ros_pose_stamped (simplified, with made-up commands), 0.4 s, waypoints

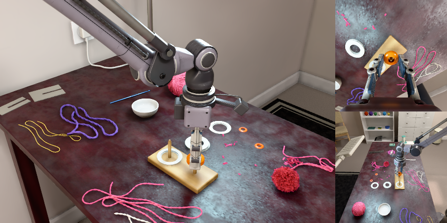R 450 274 67, 0 0 -100, 0 -100 0, 38. Camera 442 -338 569, -7 84 -54, 100 9 0
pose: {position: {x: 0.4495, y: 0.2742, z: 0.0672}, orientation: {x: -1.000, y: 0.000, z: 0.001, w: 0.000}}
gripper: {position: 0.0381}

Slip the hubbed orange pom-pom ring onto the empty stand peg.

pose: {position: {x: 0.4496, y: 0.2743, z: 0.0374}, orientation: {x: -1.000, y: 0.000, z: 0.001, w: 0.000}}
gripper: {position: 0.0284}
